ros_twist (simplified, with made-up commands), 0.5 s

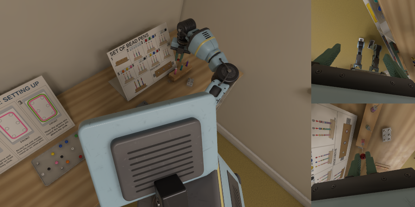R 63 -772 952, 1 0 -100, -97 23 -1, 14. L 340 135 1044, 0 0 -100, 0 -100 0, 110. Base. Camera 217 66 1741, -4 -55 -83, -100 -5 8

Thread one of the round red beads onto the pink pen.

right_twist: {linear: {x: -0.001, y: -0.009, z: -0.012}, angular: {x: 0.00, y: 0.00, z: 0.00}}
right_gripper: {position: 0.000}
left_twist: {linear: {x: 0.000, y: 0.000, z: 0.000}, angular: {x: 0.00, y: 0.00, z: 0.00}}
left_gripper: {position: 0.110}
cmd_vel: {linear: {x: 0.000, y: 0.000}, angular: {z: 0.000}}
